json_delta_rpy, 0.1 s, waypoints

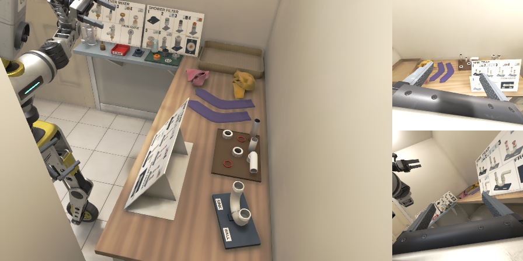R 214 -58 137, 46 85 26, 85 -34 -41, 110. L 231 351 513, 95 8 -29, 0 -96 -28, 110. Base. Camera 769 -661 923, -9 74 -67, 97 21 10

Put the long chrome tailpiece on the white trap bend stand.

{"right": {"position": {"x": 1.9, "y": 0.2, "z": -0.4}, "rotation": {"roll": -0.2, "pitch": 0.1, "yaw": 0.3}}, "left": {"position": {"x": 3.1, "y": 0.1, "z": -0.8}, "rotation": {"roll": 0.0, "pitch": 0.2, "yaw": 0.0}}, "base": {"forward": 95.6, "left": 0.0, "turn_left": 0.1}}
